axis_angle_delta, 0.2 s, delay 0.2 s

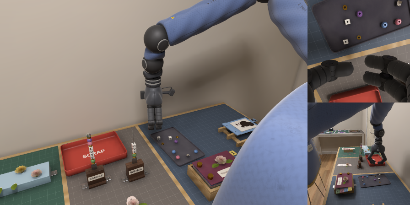R 655 -34 109, -1 0 -100, -92 38 1, 16, tips 0 -20 159, 15 18 160, -15 18 160. Camera -28 330 609, 78 -42 -46, -48 -88 -1

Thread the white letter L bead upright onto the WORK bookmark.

position: 2.6 -2.9 -6.1; rotation: -0.04 0.00 -1.00 11.2; gripper: 1.6; thumb: 0.0 -0.1 0.0; index: 0.0 -0.1 0.0; middle: 0.0 0.0 0.0
